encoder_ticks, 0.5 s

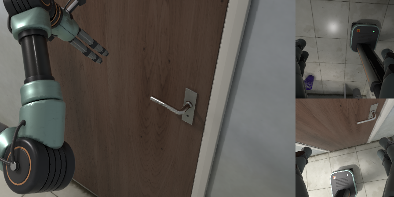R joints 50 101 134 -72 90 -34, 377 -350 1358, 62 4 -79, -16 -97 -17, 118, tips 0 -68 146, 12 67 147, -12 67 147. L joints 14 125 138 125 -76 129, 313 326 1202, 0 0 -100, 0 -100 0, 126, tips 0 75 145, 12 -74 147, -12 -74 147. Torso joints 765. Camera -207 -949 1989, 58 40 -71, 59 -81 3
2617,3194,3570,1224,3069,1662,118,0,-68,146,12,67,147,-12,67,147,2205,3470,3613,3467,1189,3512,126,0,75,145,12,-74,147,-12,-74,147,765

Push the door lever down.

2347,3146,3491,1216,2849,1629,106,0,-62,145,12,62,146,-12,62,146,2205,3466,3614,3464,1187,3514,126,0,75,145,12,-74,147,-12,-74,147,765
